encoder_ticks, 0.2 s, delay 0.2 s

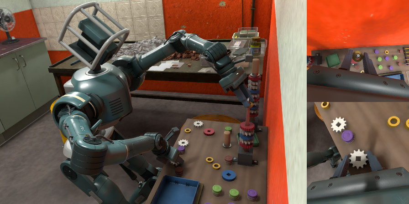R joints 104 46 -126 128 -109 29 18, 368 -64 18, 17 55 -82, 95 -32 -2, 50. L joints 119 11 -107 67 -83 63 41, 638 8 276, 57 -17 -81, -28 -96 0, 29. Torso joints 265. Base. Camera 675 -863 741, -38 80 -46, 92 37 -12
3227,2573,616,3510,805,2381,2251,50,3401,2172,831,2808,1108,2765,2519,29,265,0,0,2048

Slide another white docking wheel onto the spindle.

3227,2574,617,3512,803,2382,2252,45,3351,2186,782,2877,1042,2687,2595,23,265,0,0,2048
